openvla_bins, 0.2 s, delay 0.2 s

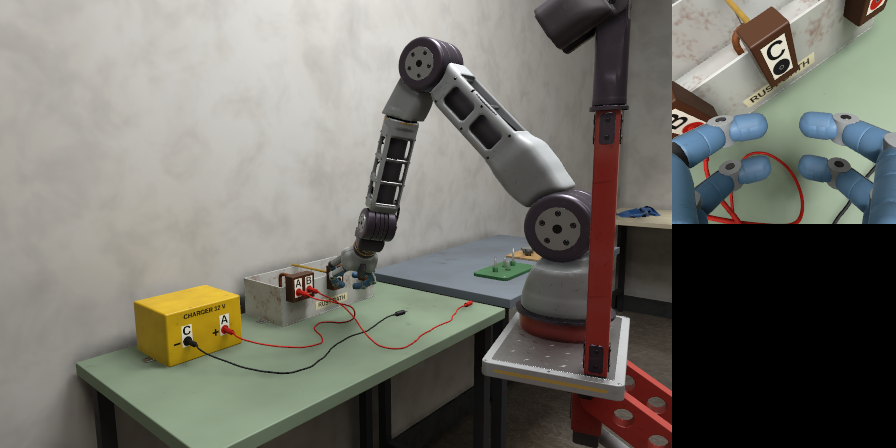R 31 157 1431, -27 62 74, 96 13 24, 21, tips 18 -19 131, 18 19 131, -18 18 131, -18 -18 131. Base. Camera 481, -3 -99 -15

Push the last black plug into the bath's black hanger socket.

148 133 135 129 167 127 41 128 128 128 128 128 128 128 128 128 128 128 128 128 128 128
